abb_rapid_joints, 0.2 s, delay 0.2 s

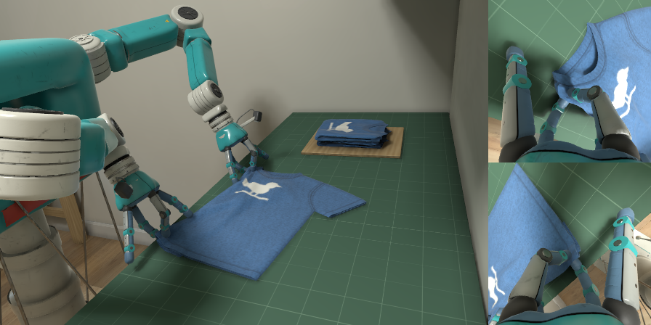R joints 87 11 -91 114 55 -99 -44, 341 6 23, 48 -11 -87, -84 22 -50, 0, tips 0 -5 120, 85 0 118, 0 8 120, -76 0 122. L joints 82 83 -108 131 -142 44 77, 425 320 18, 49 -11 -86, 84 -22 50, 0, tips 0 5 120, 84 0 118, 0 -7 119, -76 0 122. Torso joints 374. Base. Camera 700 -524 393, -30 88 -37, 95 28 -11
T_ROB_R: MoveAbsJ [86.8,11.3,-90.5,113.7,54.6,-99.0,-43.9], vmax, fine, tool0;
T_ROB_R: g_MoveTo 0.0;
T_ROB_R: Set_thumb [0.0,-5.3,119.8];
T_ROB_R: Set_index [84.7,0.0,117.7];
T_ROB_R: Set_middle [0.0,7.8,120.1];
T_ROB_R: Set_ring [-76.1,0.0,121.5];
T_ROB_L: MoveAbsJ [81.7,83.5,-108.1,131.1,-142.4,43.7,76.7], vmax, fine, tool0;
T_ROB_L: g_MoveTo 0.0;
T_ROB_L: Set_thumb [0.0,5.2,119.6];
T_ROB_L: Set_index [83.7,0.0,118.4];
T_ROB_L: Set_middle [0.0,-7.4,119.5];
T_ROB_L: Set_ring [-76.0,0.0,121.8];
Set_torso [373.8];
Set_base [0.0,0.0,0.0];

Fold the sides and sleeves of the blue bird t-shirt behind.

T_ROB_R: MoveAbsJ [87.0,11.3,-90.2,114.1,54.9,-99.4,-43.6], vmax, fine, tool0;
T_ROB_R: g_MoveTo 30.8;
T_ROB_R: Set_thumb [0.0,-25.6,123.9];
T_ROB_R: Set_index [96.6,0.0,108.5];
T_ROB_R: Set_middle [0.0,25.4,123.8];
T_ROB_R: Set_ring [-96.5,0.0,108.0];
T_ROB_L: MoveAbsJ [81.9,84.0,-108.1,131.8,-142.1,43.9,76.5], vmax, fine, tool0;
T_ROB_L: g_MoveTo 31.3;
T_ROB_L: Set_thumb [0.0,25.8,123.9];
T_ROB_L: Set_index [96.3,0.0,108.2];
T_ROB_L: Set_middle [0.0,-25.1,124.3];
T_ROB_L: Set_ring [-95.8,0.0,108.5];
